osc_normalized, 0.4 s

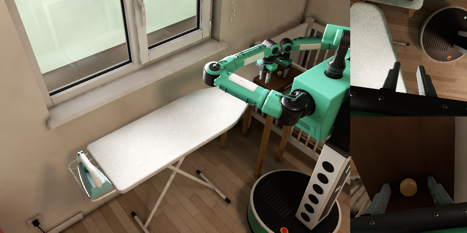R 526 -293 76, 1 0 -100, 100 1 1, 70. L 422 4 221, 0 0 -100, -100 0 0, 32. Base. Camera -525 1293 1356, 60 -42 -68, -59 -81 -3

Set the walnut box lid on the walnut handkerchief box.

[-0.016, 0.005, 0.157, 0.000, 0.000, 0.000, -0.28, 0.000, 0.000, 0.000, 0.000, 0.000, 0.000, 0.41, 0.000, 0.000, 0.000]
